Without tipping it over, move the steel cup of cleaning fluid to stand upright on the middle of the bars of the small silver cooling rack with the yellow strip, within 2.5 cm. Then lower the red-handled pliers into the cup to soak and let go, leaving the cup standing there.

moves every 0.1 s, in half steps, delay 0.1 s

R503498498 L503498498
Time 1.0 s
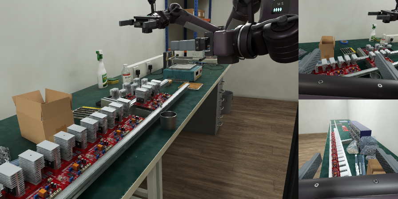C518 R481495493442507419418492557110e593515543 L522508398432507573574501568110e639524327

R503500493502502499500
R501504487501506494497
R499512477502510489500
R498522463505516485500
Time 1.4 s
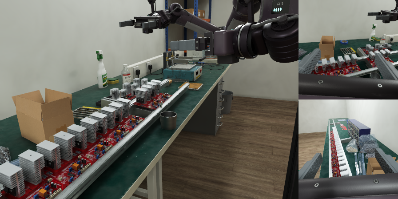C518 R481497490439511421421495560107e594516542 L522508398432507573574501568110e639524327

R497532452506522480500
R497540447506526477497
R497546447506526477500
R497554447508526476500 L503500501
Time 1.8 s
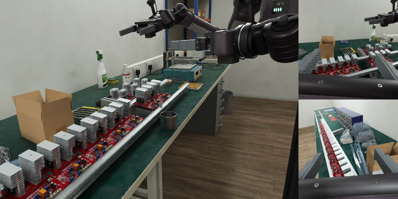C518 R479506479429525434433505574104e595519540 L522508398432507573573501568110e639524327

R499562451509526477500
R498572453510526479497
R499584455512526478500
R501592458513524480500
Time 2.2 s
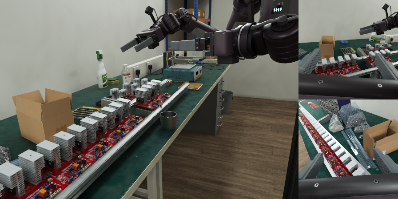C518 R478525467423545454453508588101e592521539 L522508398432507573573501568110e639524327

R507598467513524480500e488524474
R511602476512524482497e499530469
R526602488511526483500e516522477
R545600504510528482500e531510489
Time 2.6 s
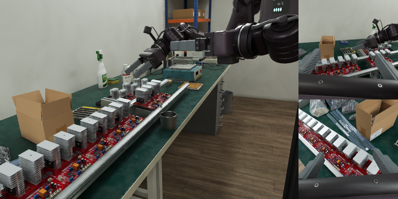C518 R482548463424559474472506596098e592526534 L522508398432507573573501568110e639524327

R561590517510528482500e537496505
R572580527506528484497e531482518
R579570537505528485500e521470529
R582562545506528487500e512466533
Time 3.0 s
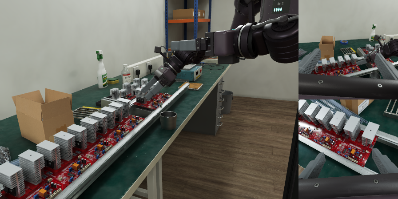C518 R496564468428569491490504599095e600522537 L522508398432507573574501568110e639524327

R583554546504528488500e505466530
R583548546502528489500e501472523
R571536542502522492500e499478517
R552524533503516493500e501488509
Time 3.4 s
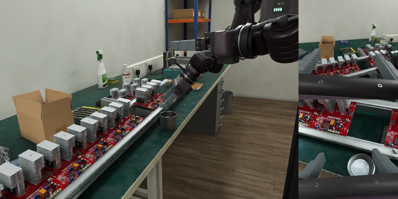C518 R515576479435575507511501599095e601515543 L522508398432507573574501568110e639524327

R534514523502512496500
R522508515502508499500
R514506510
R510504505500502500500
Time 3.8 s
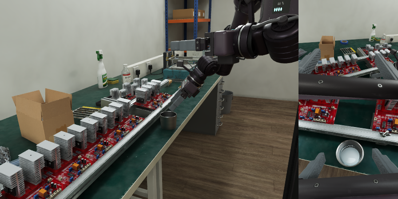C518 R520578482436576510516500599095e601513544 L522508398432507573574501568110e639524327

R507500503
R503498501500502500500
hold
hold
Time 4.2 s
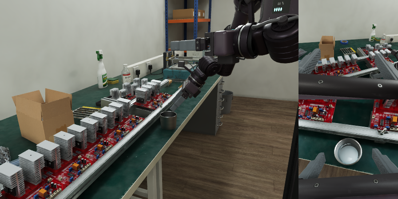C518 R520578482436576511517500599095e602514544 L522508398432507573574501568110e639524327

hold
hold
R503498501
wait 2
R503500501
R500508500
R496522501
R488542503499500498500
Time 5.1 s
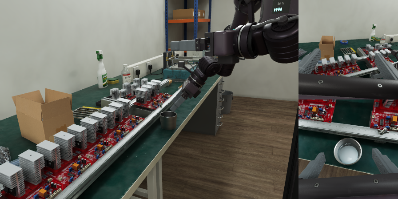C518 R520580482436576511517500599095e602514543 L522508398432507573574501568110e639524327

R481556503
R481558503e506526477
R482554502e505526478
R485542503e501520483
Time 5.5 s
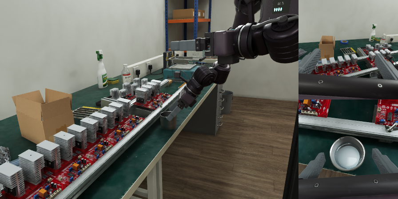C518 R516592483437577511517500599095e603519539 L522508398432507573574501568110e639524327

R489528502500498500460
R494516502500498500460
R498510501500500500460
hold
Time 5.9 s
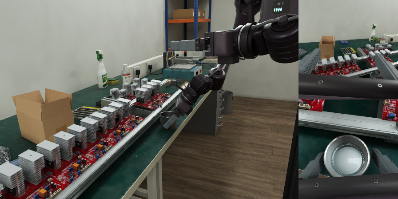C518 R513598483437577510516500599095e603521537 L522508398432507573574501568110e639524327

hold
R501498502500500500460
R501500502500500500460
R501500502500500500490
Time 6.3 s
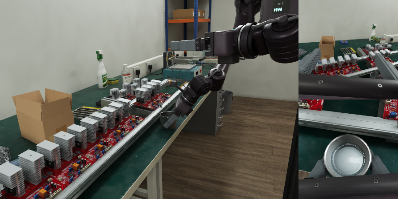C518 R513598483437577510516500599069e603521537 L522508398432507573574501568110e639524327

R500500500500500500490
R500500500500500500490
hold
hold
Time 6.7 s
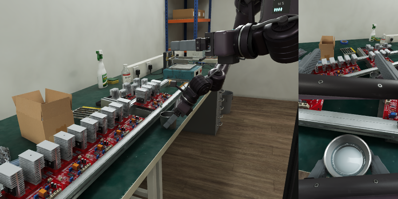C518 R513598483437577511516500599069e602521537 L522508398432507573574501568110e639524327

hold
hold
R501488502
R501474502
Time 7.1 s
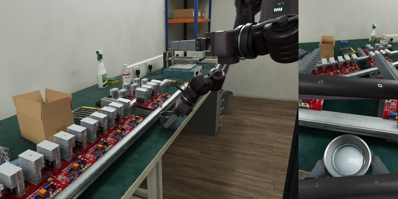C518 R513598483437577511516500599069e602521538 L522508398432507573574501568110e639524327

R502452499
R503434498
R502432499e501482516
R501440502e503486512
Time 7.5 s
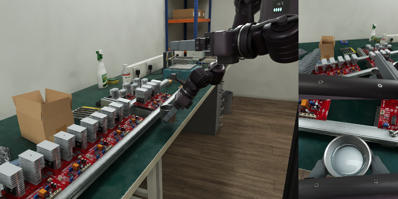C518 R513587483437577510516500599069e602517542 L522508398432507573574501568110e639524327

R501454502e501488509
R502468499e499492506
R502478499
R501488502
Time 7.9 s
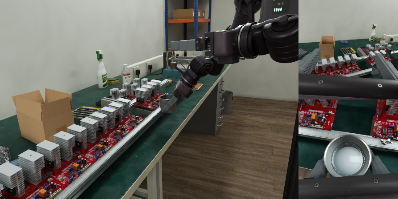C518 R513578483437577510516500599069e603514543 L522508398432507573574501568110e639524327

R503494501
hold
R502498499
hold
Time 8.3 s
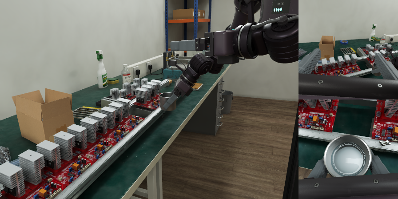C518 R513577483437577511516500599069e603514544 L522508398432507573574501568110e639524327

R500498500 L502500499
R493492504 L500510500503502501500
R481484508499502503500 L497524502507502500500
R459472515499504503500 L492542503512504500500
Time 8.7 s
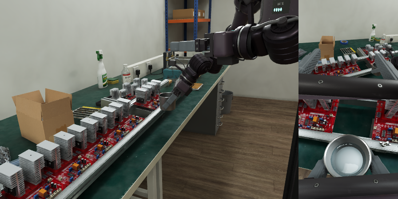C518 R511576484437577511517500599069e604515543 L521511398433505574574499567110e639525328

R439462523500504500500 L491558504513506498500
R427456531500506500500e528572422 L489564505516506499500
R419454536500506500500e504580407 L489566505516506499500
R416456536500504500500e474572405 L491566504516506499500
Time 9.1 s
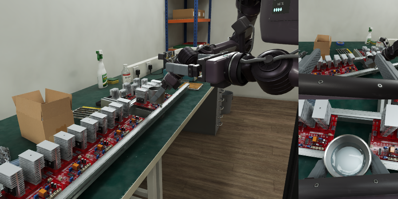C518 R497568490437577513521500598069e608529528 L519523399436498577577492563110e638529333

R415458534500504500500e447560412 L488566503515504497500
R412462534e427544428 L489568505512502497500
R410464535501502502500e417526447 L492568505511500498500
R411466536499504503500 L496570501507496496500
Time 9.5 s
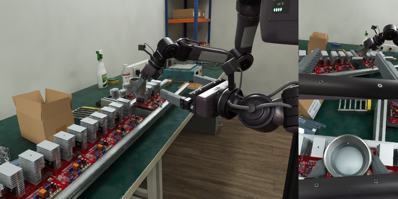C518 R474559498438577515523500597069e593539511 L516540400438490578578483560110e635532338

R411470536 L499570498501492494500
R409476536 L501570497501492497500
R406480535 L501570494501496497500
R406482535 L501566494
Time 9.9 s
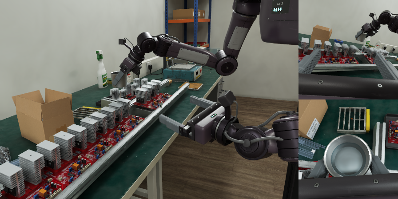C518 R456555505438577515524501597069e573537506 L515555400434490575575480563110e634534341

R407482537 L501560494500498500500
R407484537e414456504 L501546494
R410484538e415448501 L503530498
R410484538501502502500e416438503 L503518498
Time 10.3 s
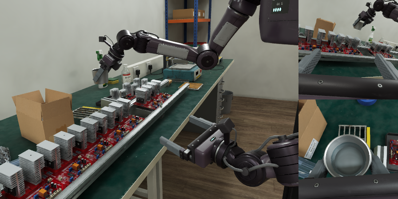C518 R431552514438577515524501597069e554528506 L515567399434491574574480564110e630535342

R413484538e417428502 L503510498
R425488535501504502500e427428498
R441490527e440432499
R461490521e454442499
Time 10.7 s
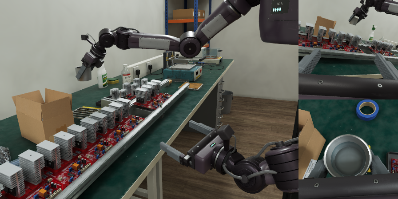C518 R415551520438577516526501597069e538513506 L515569399434491574574480564110e630535343

R476490518e468454499
R489494512501502502500
R494496506
L502498499
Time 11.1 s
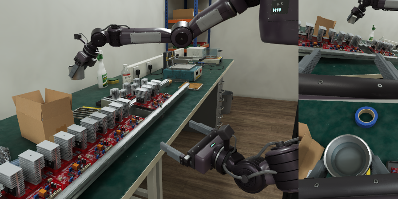C518 R409550523438577517527501596069e533506506 L515569399434491574574480564110e630535343

hold
hold
hold
hold
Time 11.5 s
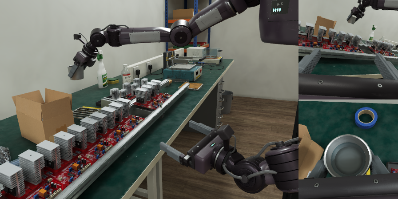C518 R409550523438577517527501596069e533506506 L515569399434491574574480564110e630535343

hold
R508494497 L505498497
hold
hold
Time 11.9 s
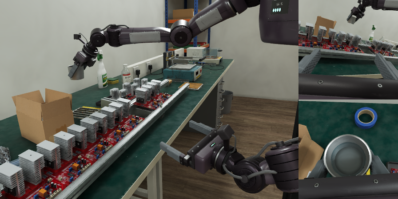C518 R409550523438577517527501596069e534506506 L515569398434491574574480564110e630535342

hold
hold
R503502498 L503504501e493508507
R505514497e495512496 L503516501e493520507
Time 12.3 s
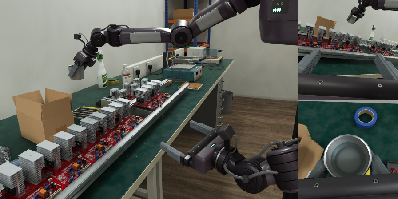C518 R409550523438576517527501596069e534507506 L515569398434491574574480564110e630536343

R505526497e496528498 L502530499e494532502
R504538499e496536498 L502540499e493540500
R504546499e495536496 L503548498e489542502
R503544498e495534496 L503546498e489540502
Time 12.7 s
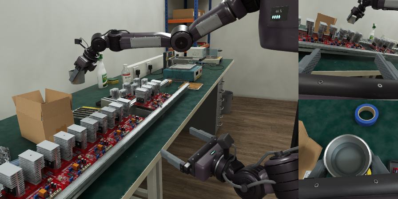C518 R409559523438576517527501596069e534515506 L515579398434491574574480564110e630544343

R505538497e495534496 L503540501e491540501
R504532499e495534496 L503536501e494540502
R504534499e495534496 L502536499e494540502
R505534497e496534498 L503536498e494540502
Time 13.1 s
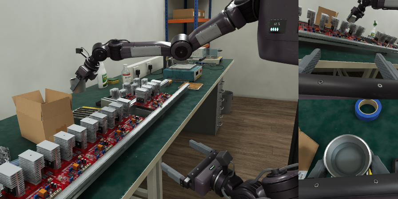C518 R409567523438577517527501596069e534523506 L515587399434491574574480564110e629553343

R505532497e496534498 L503536498e494538502
R504532499e495532496 L503536501e493538500
R504534499e495532496 L503536501e493538500
R503532498e496532498 L502534499e494538499
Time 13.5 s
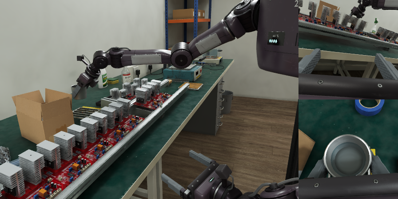C518 R409577523438577517527501596069e534532506 L515596399434491574574480564110e629561343

R503532498e496534498 L503534498e496540501
R504534499e496536498 L503538498e494540502
R504534499e496534498 L502538499e494540502
R503528498e496534498 L502530499e497540499
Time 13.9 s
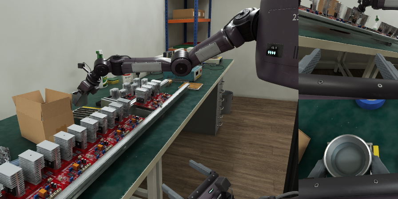C518 R409586523438577517527501596069e534541506 L515605398434491574574480564110e629570344

R503516498e496528498 L503516501e499532498
L503506501e497516499
hold
hold
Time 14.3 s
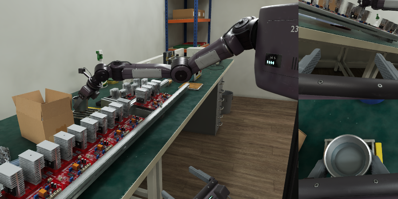C518 R409588523438577517527501596069e533545506 L515607399434491574574480564110e630574343

R504498499
hold
L503498501502500499500
R504500499 L504498509503498501500
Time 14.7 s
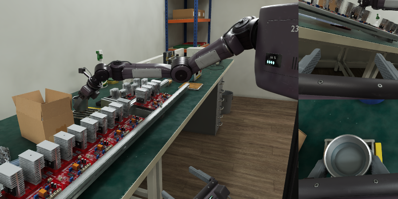C518 R409588523438577517527501596069e533545506 L515608399434491574574480564110e630574343

R503502498 L508496523503496501500
R503506498503500501500 L512492544506492498500
R503506498 L513490561509488499500
R504508499 L514490569509484499500
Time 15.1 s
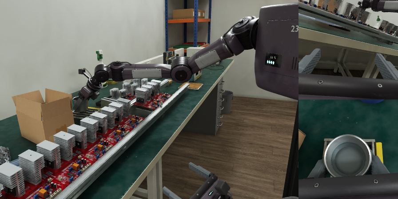C518 R409590523438576518527500596069e533545506 L517606408429488570570476567110e635577350

R503506498500500500500 L517488573511484498500
R502504496 L518488574511486498500
R503502498 L515490571509486499500
R503500498 L513492561508486497500e515508545
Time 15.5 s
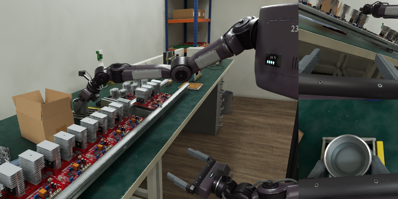C518 R409592523438576518527500596069e533544505 L519604423422485561563471572110e642581363

R503500498500500500527 L512492552506488498500
L510494537504492499500
L506496524504496499500e500502514
L505498516503498501500e496502501
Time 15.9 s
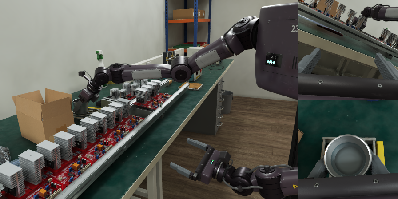C518 R409592523438577518527500596071e533544505 L521603434418483554556466575110e644581369

L504498507e493502497
L504498502e496500498
Le496500501
hold
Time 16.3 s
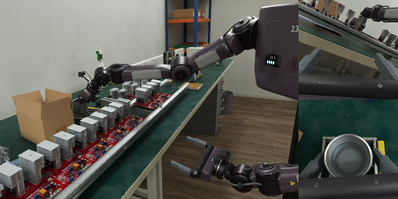C518 R409592523438576518527500596096e533544505 L522603435417482554556466576110e644581368

hold
hold
hold
R511486498
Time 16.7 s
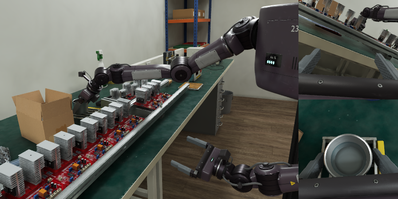C518 R409592523438576518527500596096e533544505 L522603435417482554556466575110e644581368

R518472495
R529450490
R541430485500502500500
R550418482502504499500
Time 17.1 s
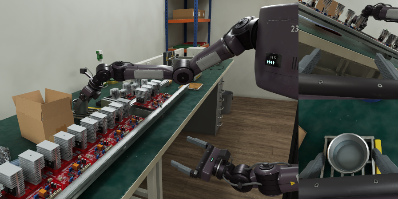C518 R413584521438576518527500596096e538550508 L522603435417482554556466575110e644581368

R552420478502506499500
R548438471502510496500
R542460463502512496492
R543472441502512496500
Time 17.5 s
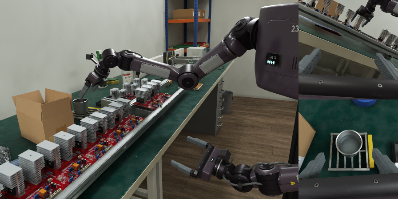C518 R425569515441577524534497594096e542555508 L522603435417482554556466575110e644581368

R545476423501510497483
R546478410501508497500
R546478406501506497478
R544478402499504498500
